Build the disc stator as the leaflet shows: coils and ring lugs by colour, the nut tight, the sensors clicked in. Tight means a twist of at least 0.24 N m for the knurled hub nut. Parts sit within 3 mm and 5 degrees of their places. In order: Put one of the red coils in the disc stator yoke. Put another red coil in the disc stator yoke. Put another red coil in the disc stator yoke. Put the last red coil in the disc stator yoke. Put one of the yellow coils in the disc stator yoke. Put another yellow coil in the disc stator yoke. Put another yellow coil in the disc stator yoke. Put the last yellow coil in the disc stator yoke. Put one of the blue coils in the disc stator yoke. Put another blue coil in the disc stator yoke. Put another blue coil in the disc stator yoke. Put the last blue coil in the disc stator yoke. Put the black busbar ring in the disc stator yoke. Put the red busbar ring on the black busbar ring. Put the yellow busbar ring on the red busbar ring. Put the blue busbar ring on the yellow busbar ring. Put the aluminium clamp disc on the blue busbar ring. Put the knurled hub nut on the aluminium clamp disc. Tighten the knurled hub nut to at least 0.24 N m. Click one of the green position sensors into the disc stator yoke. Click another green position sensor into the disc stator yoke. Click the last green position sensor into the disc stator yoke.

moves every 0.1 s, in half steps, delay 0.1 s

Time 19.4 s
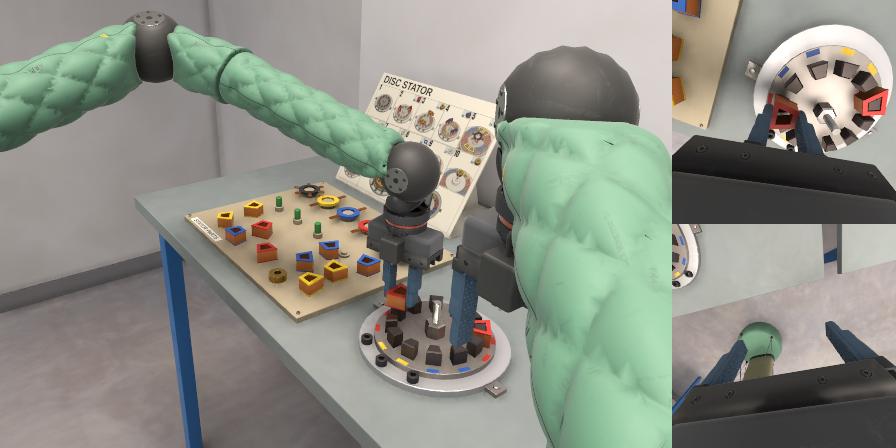C526 R538582345500600500557500418110e511563227 L528633451500600500577500436031e420545510

L498500502
L498502502
L496506502
L496506500
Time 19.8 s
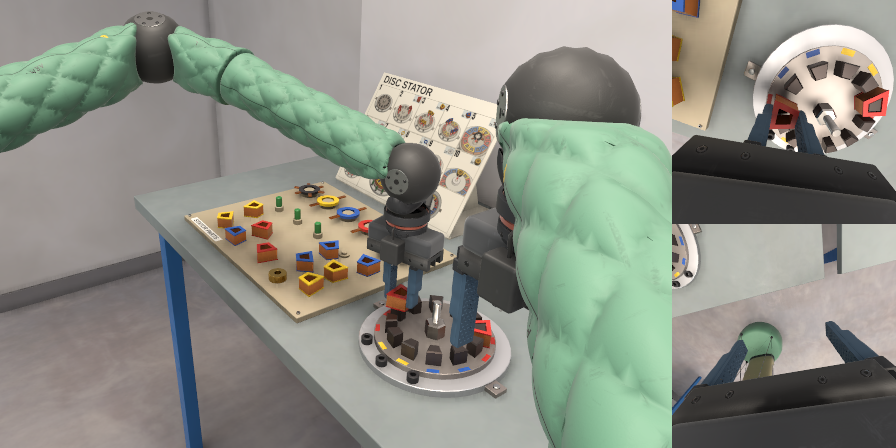C526 R538582345500600500557500418110e512563227 L528634452500600500577500436031e420545510

L498506500
L498508500
L498512500
L498510500
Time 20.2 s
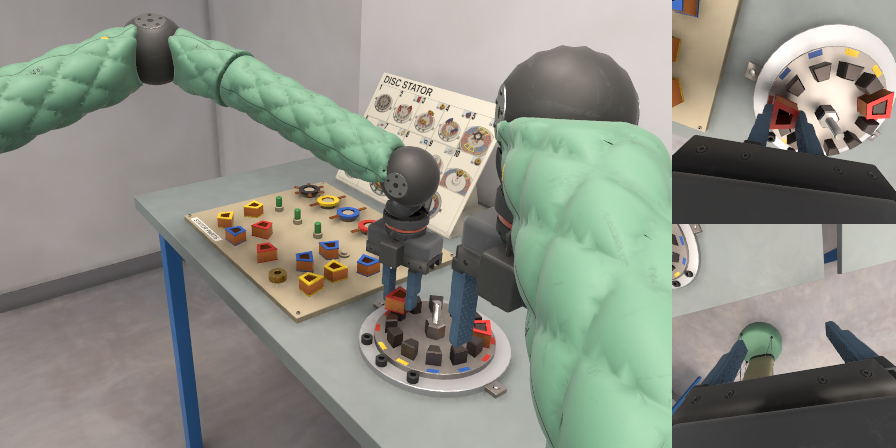C526 R538582345500600500557500418110e512563227 L528636452500600500577500436031e420547510

L498506498
L498506498
L498508498
L500508498
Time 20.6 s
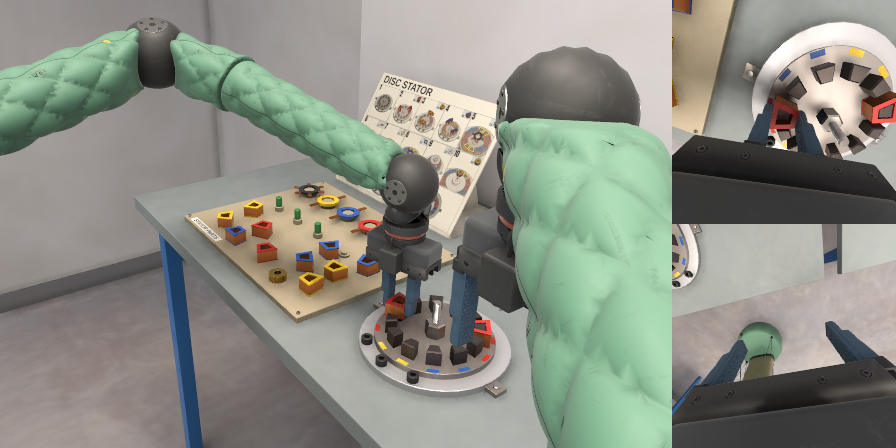C526 R538582345500600500557500418110e511563227 L528638452500600500577500436031e420548511

L500506500
L498506498
L498506498
hold
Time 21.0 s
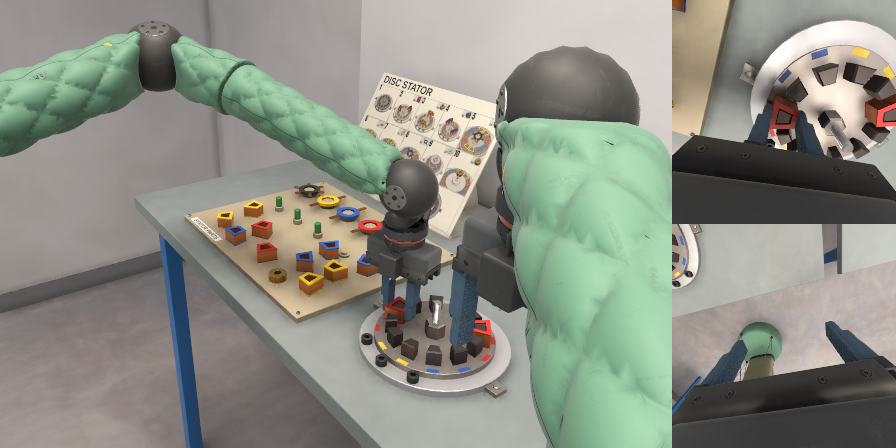C526 R538582345500600500557500418110e511563227 L528640452500600500577500436031e421549511

hold
L498496500
hold
hold
hold
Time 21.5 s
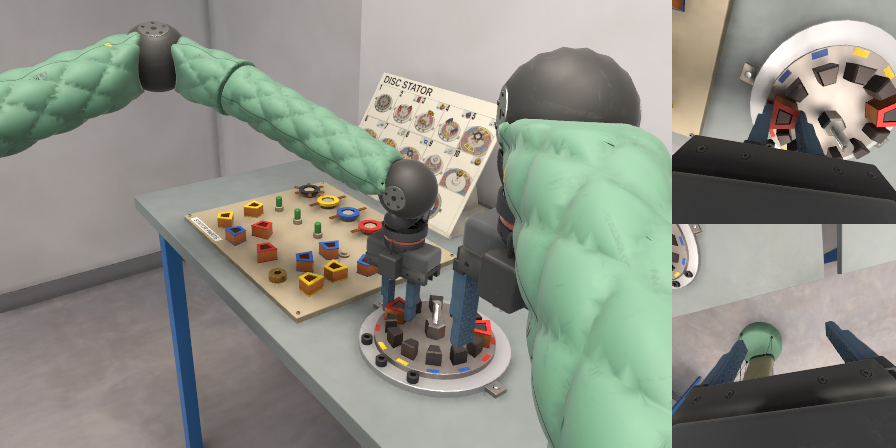C526 R538582345500600500557500418110e511563227 L528640452500600500577500436031e421549511

L496496500
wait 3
L498496500500500500510
L498496500500500500509
hold
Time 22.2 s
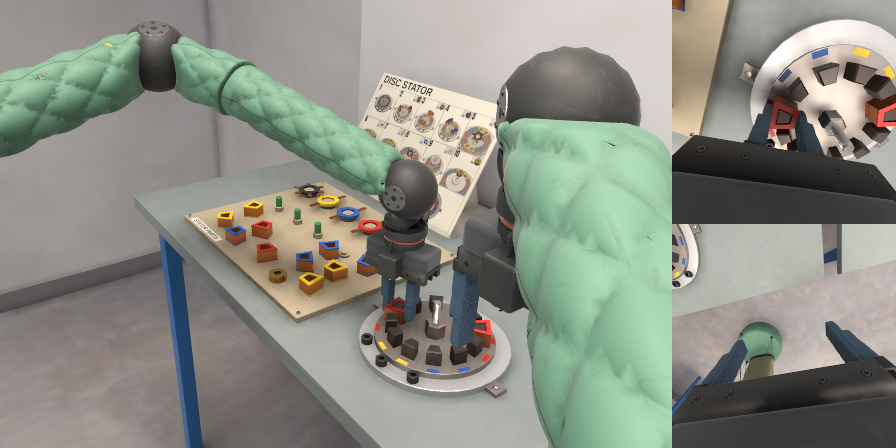C526 R538582345500600500557500418110e511563227 L528640452500600500577500436041e421549511

hold
L498494502
L498482500
L498468500
L496460502500502500500
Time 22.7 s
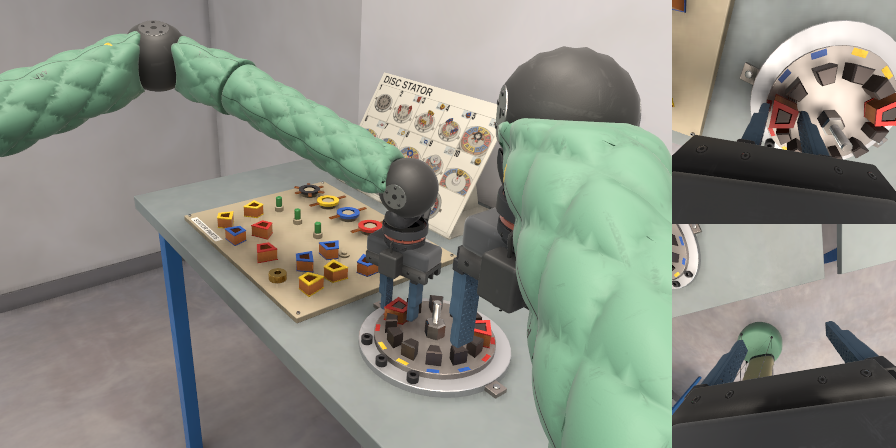C526 R538582345500600500557500418110e512563227 L528638452500600500577500436040e420548511

L487462513500508500506
L463476544500522500500e466498526
L437492574500536500500e441508546
L419498599500546500500e418514561
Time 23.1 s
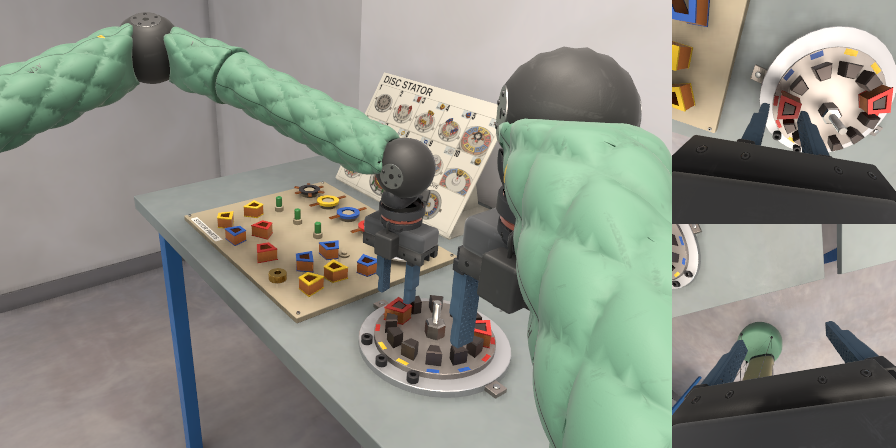C526 R538583345500600500557500418110e512563227 L523632458500600501569500428046e411546517

L415498605500550500500e412518560
L411496608500552500500e406518558
L411496604500552502500e406522552
L411496606500552502500e403522548
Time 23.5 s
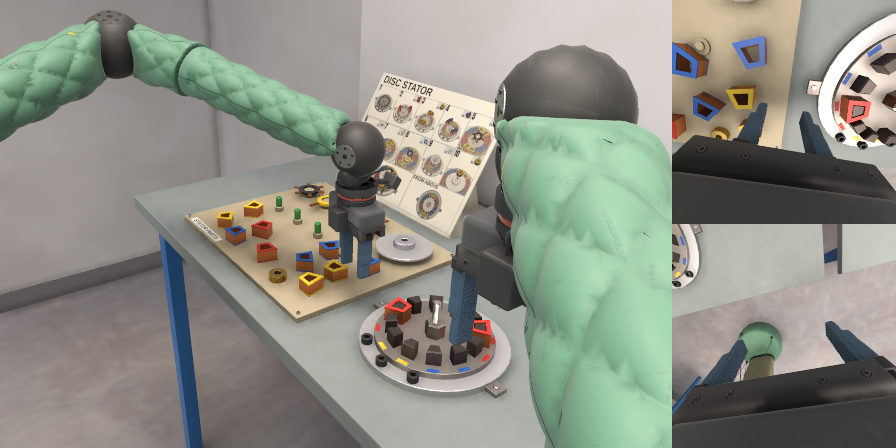C526 R537582345500600500557500418110e511563227 L505632479501600500539500408046e389548530

L413498606500552500500e401518542
L411498610500554500500e399520537
L411498606500554500500e402524532
L413498604502552502500e406524526
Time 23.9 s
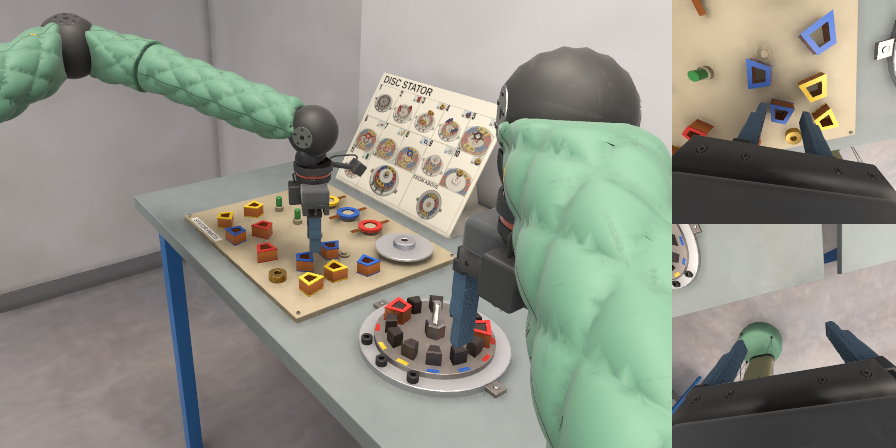C526 R538582345500600500557500418110e511563226 L487632502501600500501500400046e365551539

L413498606502552502500e408520520
L417496601500550500500e415518514
L422498593500546500500e423520511
L446500563500530500500
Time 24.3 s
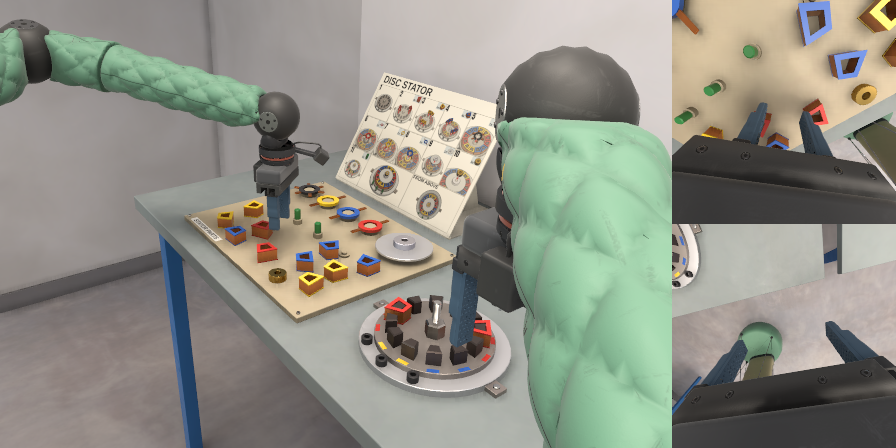C526 R538582345500600500557500418110e511563226 L470632524501600500465500406046e343555542

L472500532502516500500
L491500511
hold
hold
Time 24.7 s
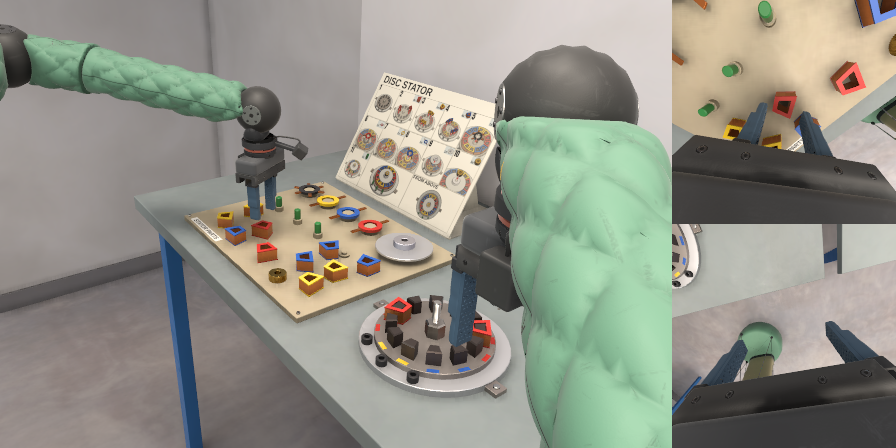C526 R538582345500600500557500418110e511563226 L464633530501600500455501411046e339556543

hold
hold
L496498500
hold
L498504500498500502500
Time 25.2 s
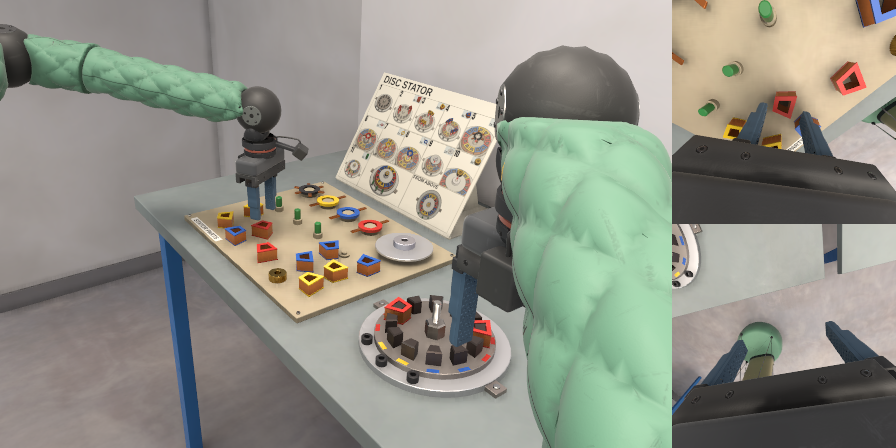C526 R538582345500600500557500418110e511563226 L464633530500600501455501411046e339556543

L498520500
L498538500500500500500
L498542502
L498534500
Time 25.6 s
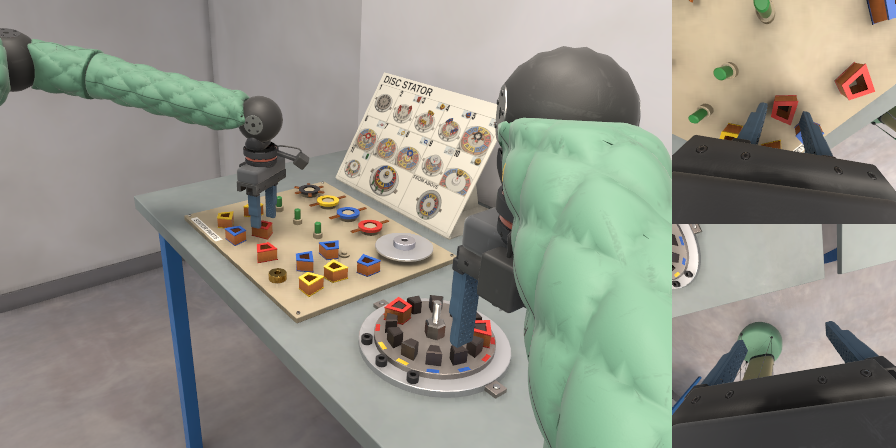C526 R538582345500600500557500418110e511563226 L464639530500600500455500411046e340559543

L496522500e518504499
L498510500500500500460e518502499
L500500500500500500460
L498500500500500500460
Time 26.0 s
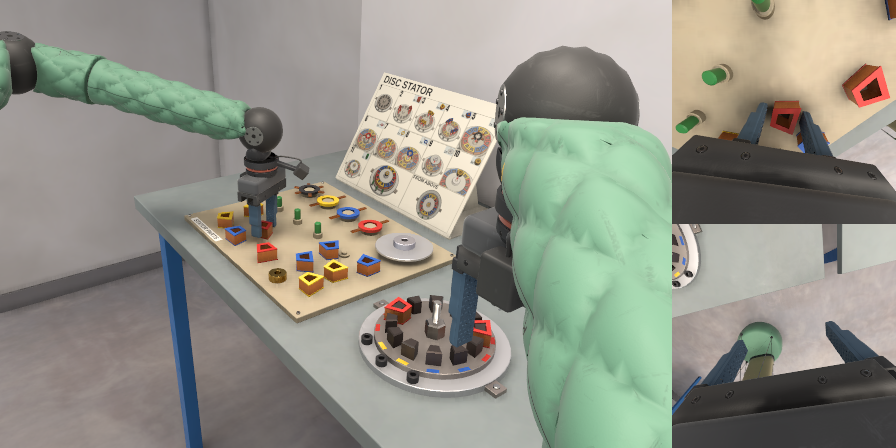C526 R538582345500600500557500418110e511563226 L464643530499600500455500411032e341560543

L498498500500500498469
hold
hold
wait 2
L498480500
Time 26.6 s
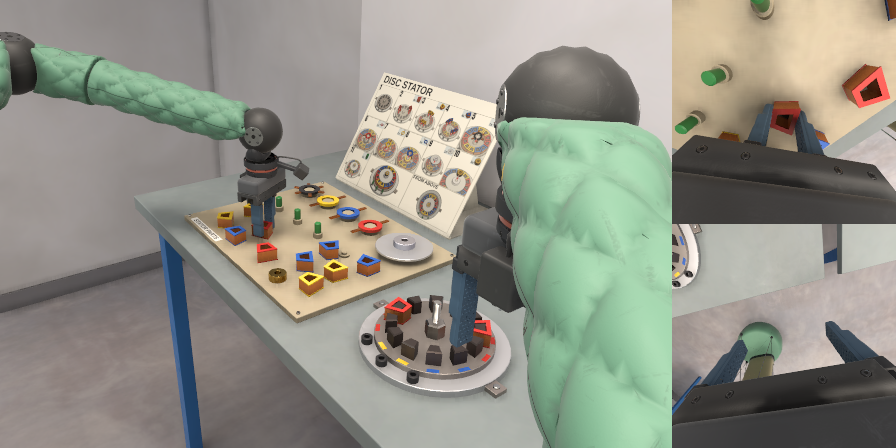C526 R538582345500600500557500418110e511563226 L464643530500600500455500411031e341560543

L498462500
L498440498
L501434492500504500500e510478497
L518452467500514500500e536476494
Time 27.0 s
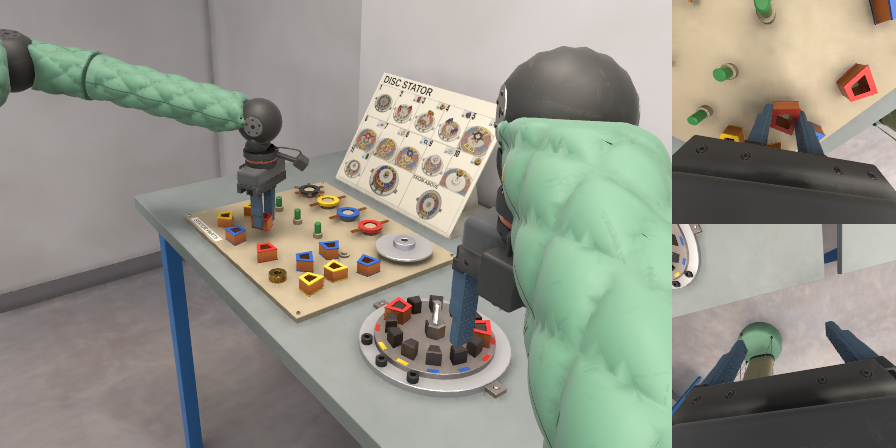C526 R538582345500600500557500418110e511563226 L464634530500600500455500411031e340556543

L540480439500526502500
L560496412500536502500
L573498395500544500500e603494487
L576496385500548498500e616492480
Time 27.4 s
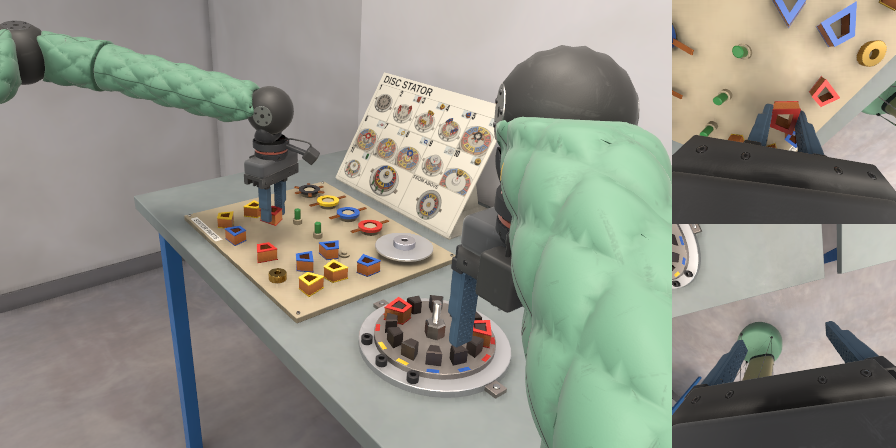C526 R538582345500600500557500418110e511563226 L474630516499600500437500422031e355554541

L574496387500548498500e614494475
L573496389498546500500e614498471
L576496385498548500500e623502464
L575496389500548498500e617502460
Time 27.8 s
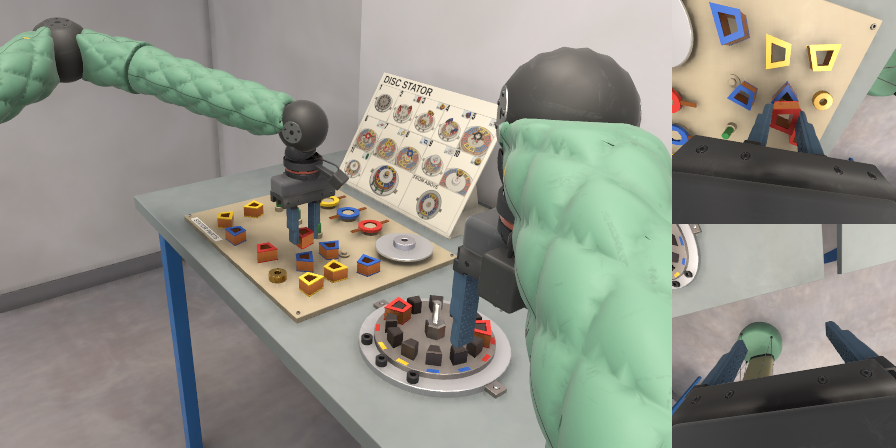C526 R538582345500600500557500418110e511563226 L491630492499600500414499448031e377551535

L576498387500548498500e619508454
L576496387500548498500e622508446
L576496387500548500500e618512442
L576496387498548500500e616514436
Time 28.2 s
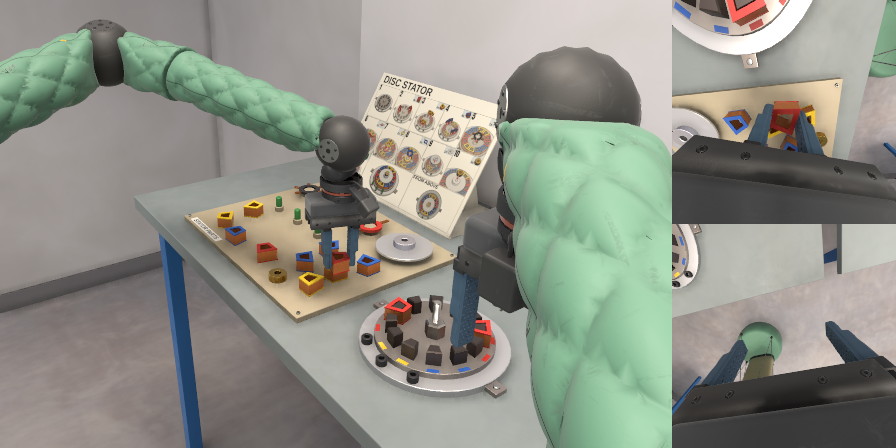C526 R538583345500600500557500418110e511563227 L507630468500600500402500481031e400551525

L573498389498546498500e609514433
L560498406500540498500e592514438
L545500431500530498500e571520451
L525506462500518498500e546522469
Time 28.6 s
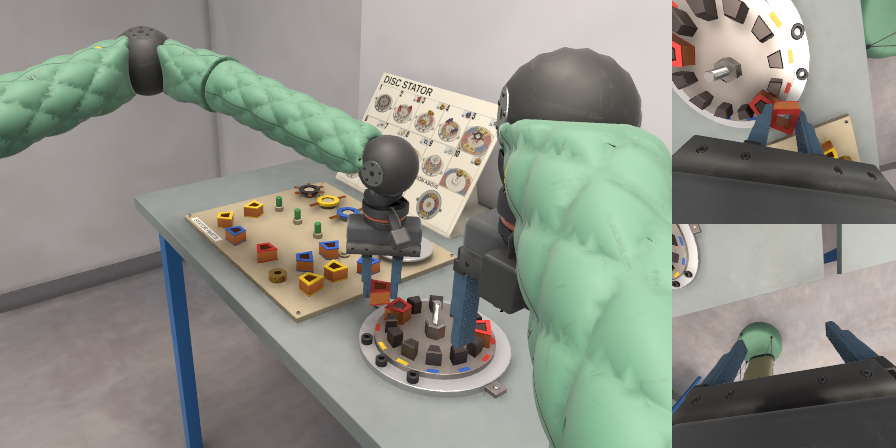C526 R538583345500600500557500418110e512563227 L522631447499600500401499513031e418553513

L505514488e523518485
L498510500
L498502502
hold
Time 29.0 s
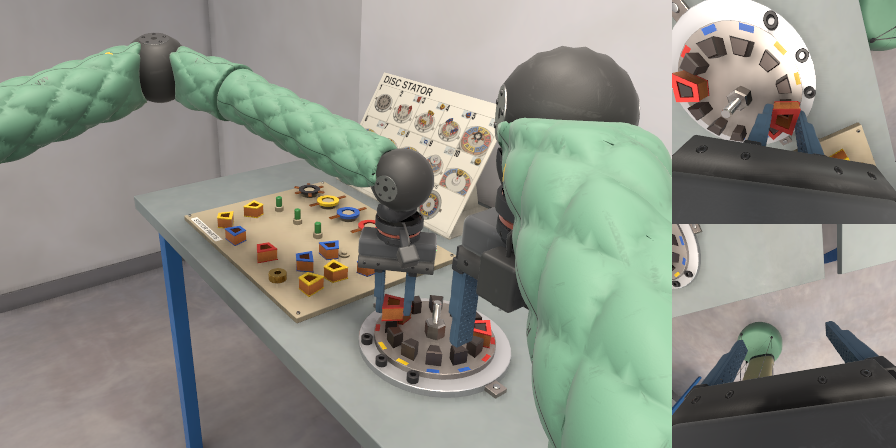C526 R537582345500600500557500418110e512563227 L524633444500600500402500518031e420554512

hold
hold
L496498502
L496500504
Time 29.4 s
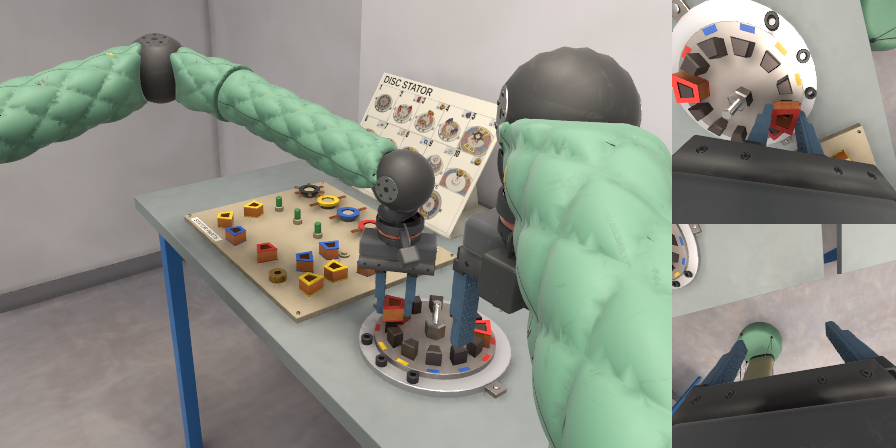C526 R538582345500600500557500418110e511563227 L525633443500600500402500517031e420554512

L496504502
L496506500
L496508500
L498508500
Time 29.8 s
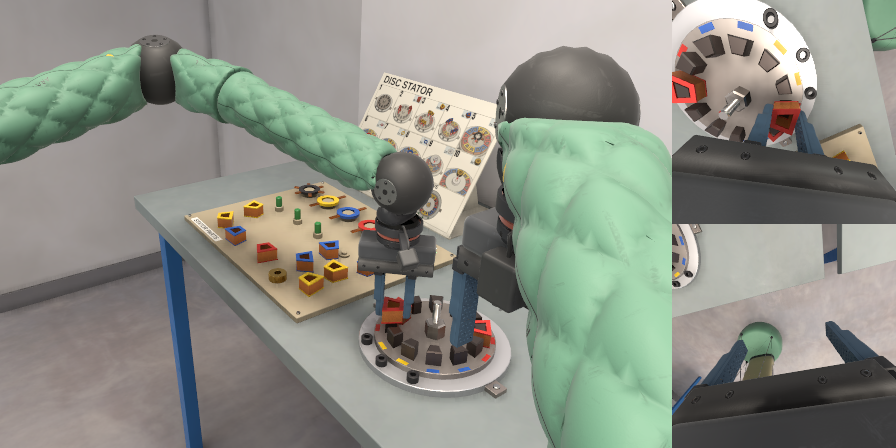C526 R538582345500600500557500418110e512563227 L524635444500600500402500517031e420555513

L498510500
L498508500
L498508500
L498508500
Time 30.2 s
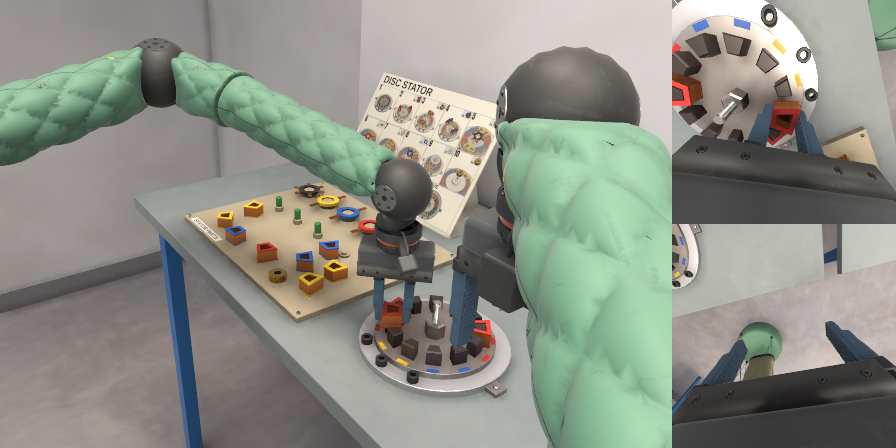C526 R538582345500600500557500418110e512563227 L524637444500600500402500517031e421557513

L498508500
L498508500
L498510500
L498508500
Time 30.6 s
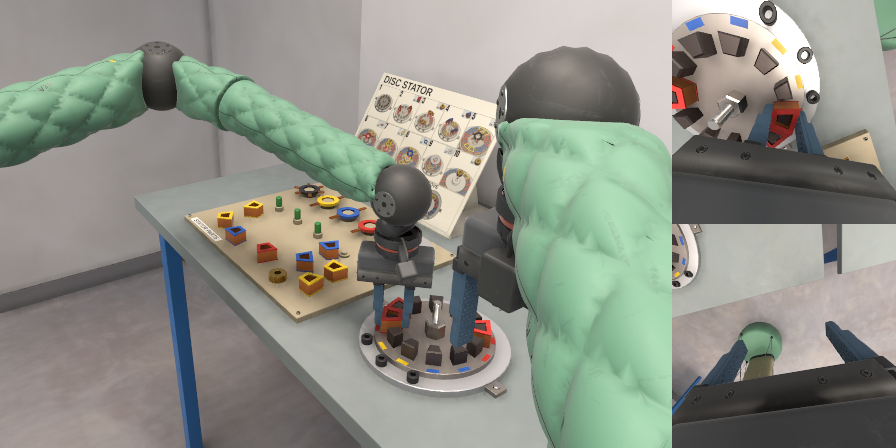C526 R538582345500600500557500418110e511563227 L524640444500600500401500517031e421558513

hold
hold
L498496500
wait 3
L496496500
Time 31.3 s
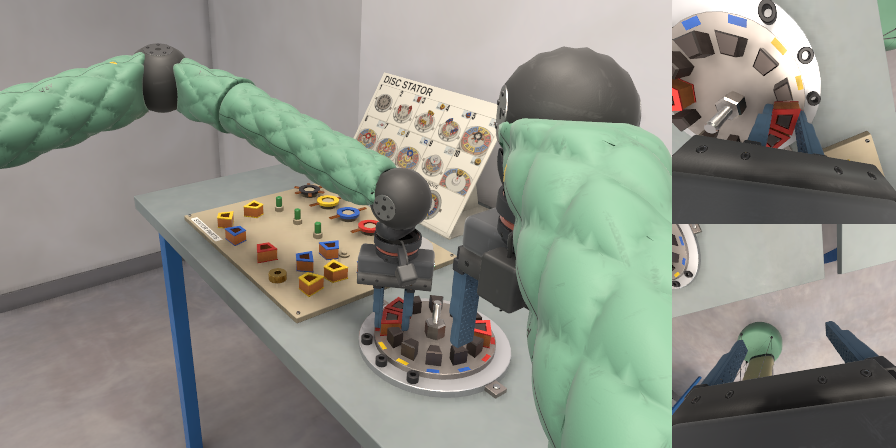C526 R538582345500600500557500418110e511563227 L524640444500600500402500517031e421559513

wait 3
L498496500500500500510
L498496500500500500509
hold
hold
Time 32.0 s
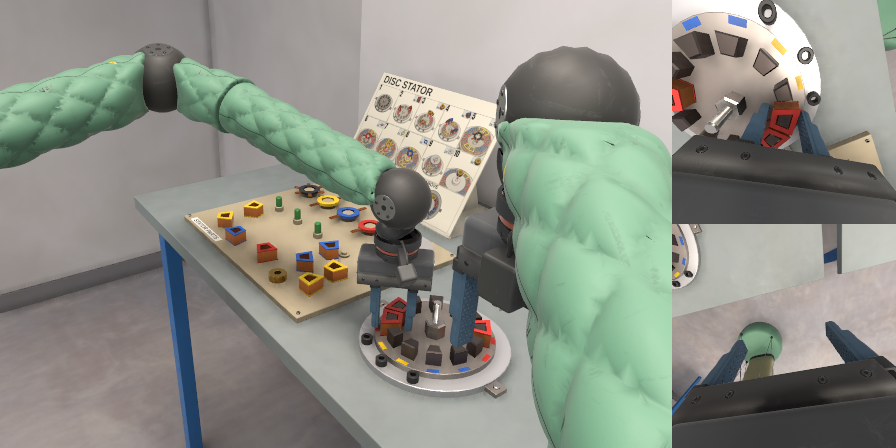C526 R538582345500600500557500418110e511563227 L524640444500600500402500517040e421558513

L496494502
L498482500
L498468500
L498458502
L489460509498504500506
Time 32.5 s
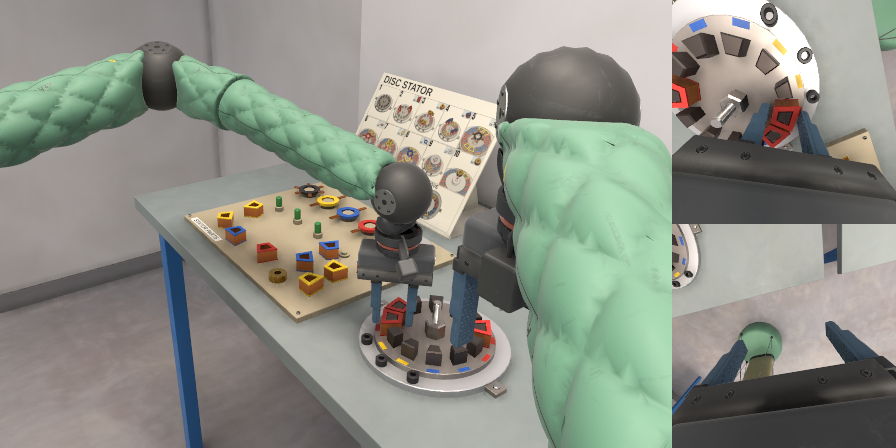C526 R538582345500600500557500418110e511563227 L524636444500600501402500517040e420556513

L470474530498514500500e475494518
L444490558500526500500
L422496583500538500500
L409498598500546500500e408514562
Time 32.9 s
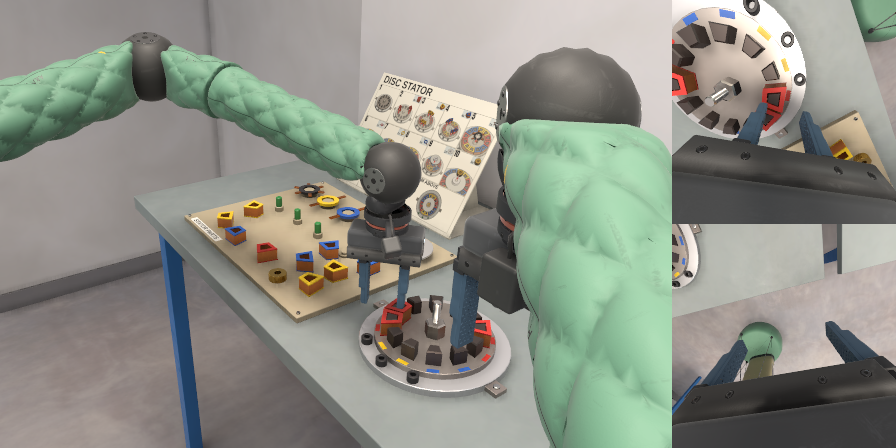C526 R538583345500600500557500418110e512563227 L519632450500600500404500527046e413555518

L403498604500548500500e400512560
L405496600500548500500e398512553
L405498602500550502500e395516549
L405498600500548502500e393514543
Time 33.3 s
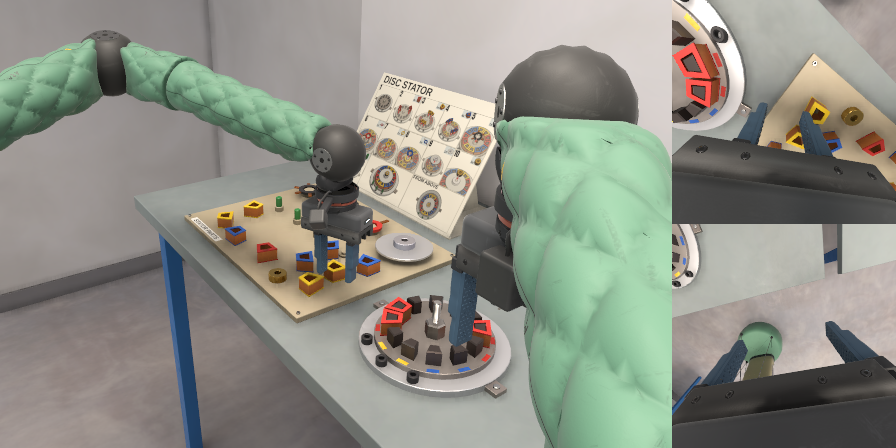C526 R537582345500600500557500418110e511563226 L497632473501600500421501561046e384557534

L403498604500548500500e387516539
L405496602500548500500e388516533
L409498596500546500500e394518525
L420498585500540500500e413514516
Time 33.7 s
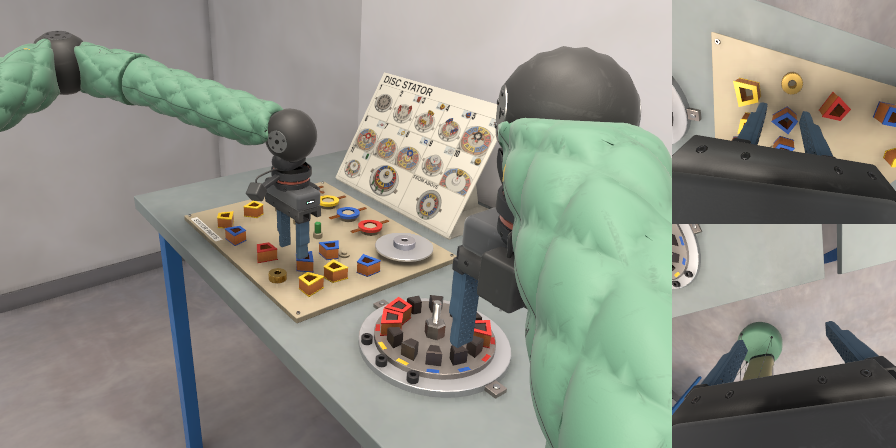C526 R537582345500600500557500418110e511563226 L478632494500600500447501585046e358559541

L446500559502528502500
L472500530502514502500
hold
L498498502500500500500
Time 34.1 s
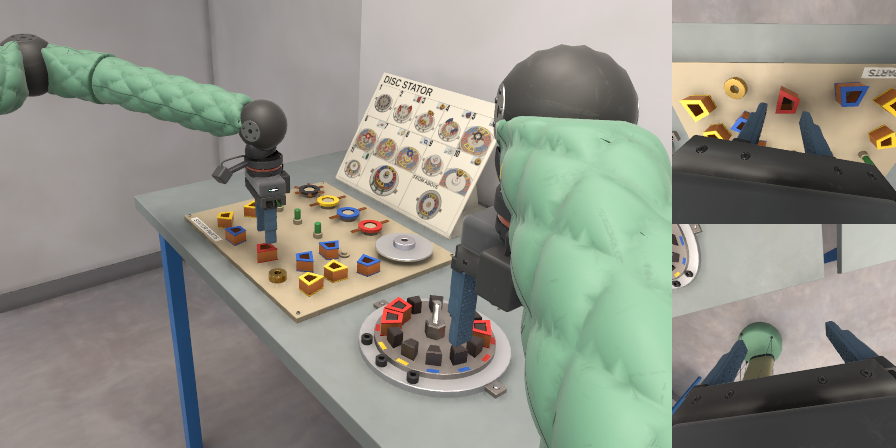C526 R538582345500600500557500418110e511563226 L468633505500600500462500593046e349560543

hold
hold
L494498500
L494504502
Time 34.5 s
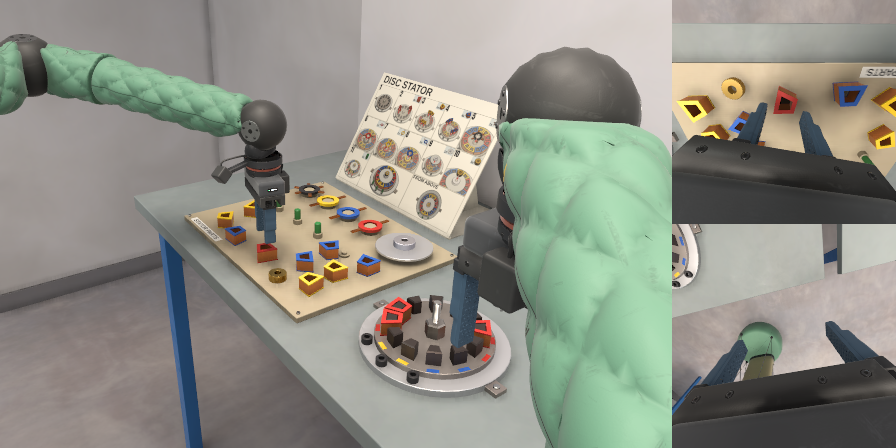C526 R538582345500600500557500418110e511563226 L468632505500600500462500593046e348560543

L496522502
L498538500
L498542500
L498536500
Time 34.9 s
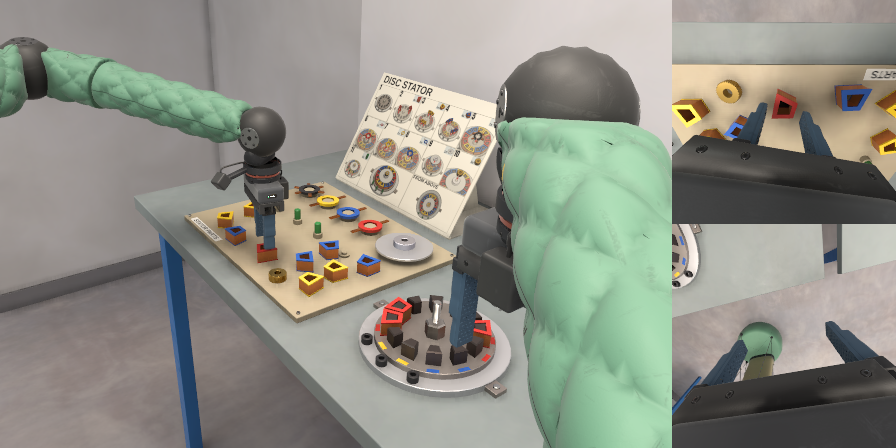C526 R538582345500600500557500418110e511563226 L468638505499600500462500593046e349564543

L496522500
L496510500500500500460
L498502500500500498460
L498498500500500498460
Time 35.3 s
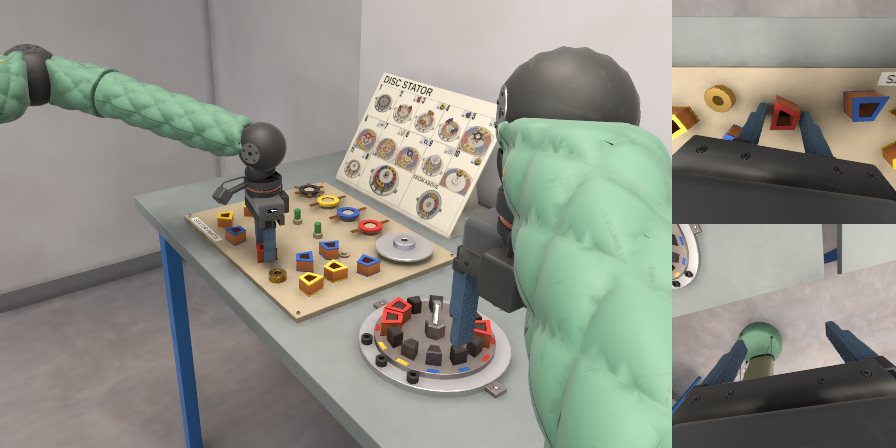C526 R538582345500600500557500418110e511563226 L468643505500600500462500593046e349565543

L498496502500500500460
L498496502500500500490
L498498500500500500490
L496498500500500500490
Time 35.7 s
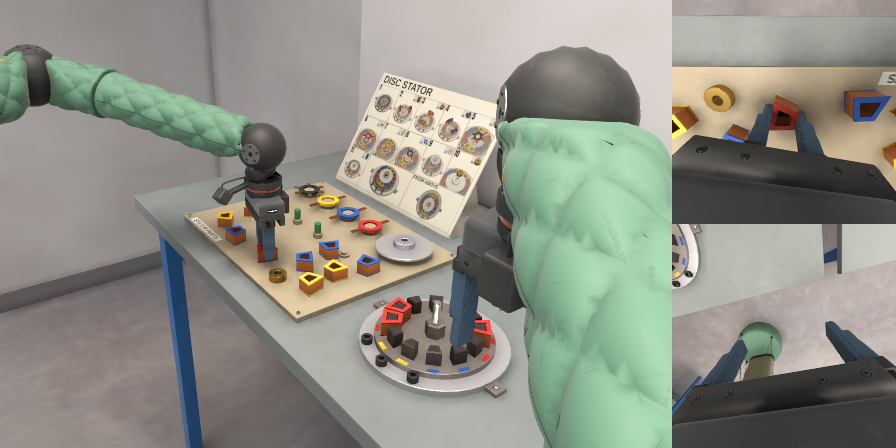C526 R538582345500600500557500418110e511563226 L468643505500600500462500593031e349565543

hold
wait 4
L498480500e508490499
L498460500e510480497
L500424498e506470496
